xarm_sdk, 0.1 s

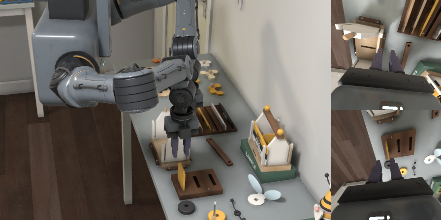R 352 -239 156, 0 0 -100, 97 26 0, 26. L 379 4 101, 0 0 -100, 96 26 0, 22. Base. Camera 308 -1598 1165, 0 85 -53, 100 2 2
right.set_servo_cartesian([352.4, -238.5, 156.1, 179.8, -0.1, 104.8])
right.set_gripper_position(234)
left.set_servo_cartesian([378.8, 3.6, 100.7, 179.9, 0.1, 105.3])
left.set_gripper_position(200)
base.move(0.0, 0.0, 0.0)

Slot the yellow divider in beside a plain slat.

right.set_servo_cartesian([357.3, -233.4, 143.1, 179.7, -0.1, 104.8])
left.set_servo_cartesian([401.6, 52.2, 96.7, 180.0, -0.1, 105.2])
